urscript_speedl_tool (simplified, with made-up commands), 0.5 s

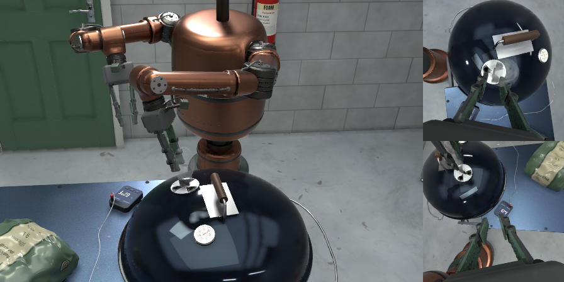R -258 853 1378, 19 87 -46, -93 0 -38, 30. L -86 871 1174, 31 94 -16, -27 -7 -96, 30. Camera 1126, 1 56 83, 100 -2 0

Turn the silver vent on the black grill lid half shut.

right: speedl(in_tool([0.000, 0.000, 0.000, 0.00, 0.00, 0.00]), a=5)
right: rq_move(200)
left: speedl(in_tool([-0.001, 0.001, 0.080, -0.01, 0.00, 0.02]), a=5)
left: rq_move(199)
